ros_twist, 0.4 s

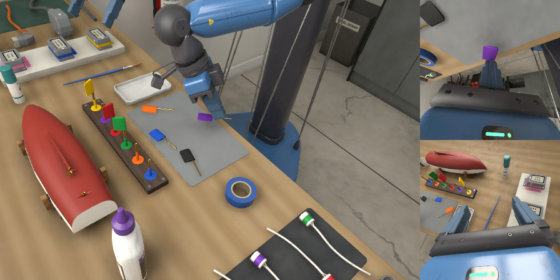R 590 -183 158, 72 28 -64, 36 -93 0, 94. L 500 193 50, -30 36 -88, -76 -64 0, 2. Camera 925 551 523, -53 -46 -71, -72 69 8

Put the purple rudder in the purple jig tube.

right_twist: {linear: {x: 0.000, y: 0.000, z: 0.000}, angular: {x: 0.00, y: 0.00, z: 0.00}}
right_gripper: {position: 0.094}
left_twist: {linear: {x: 0.038, y: -0.040, z: 0.022}, angular: {x: -0.31, y: -0.25, z: -0.08}}
left_gripper: {position: 0.000}
